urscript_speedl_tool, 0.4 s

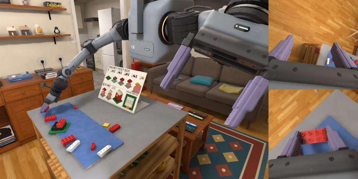R -618 479 891, -65 75 -11, -18 0 98, 62. L 94 100 202, -53 80 -27, -77 -32 55, 94. Base. Camera 551, -1 38 93, 100 2 0

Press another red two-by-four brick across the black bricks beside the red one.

speedl(in_tool([-0.062, -0.183, -0.116, -0.05, 0.00, 0.06]), a=5) # right
rq_move(123) # right
speedl(in_tool([0.000, 0.000, 0.000, 0.00, 0.00, 0.00]), a=5) # left
rq_move(0) # left
set_base([0.000, 0.000, 0.000])
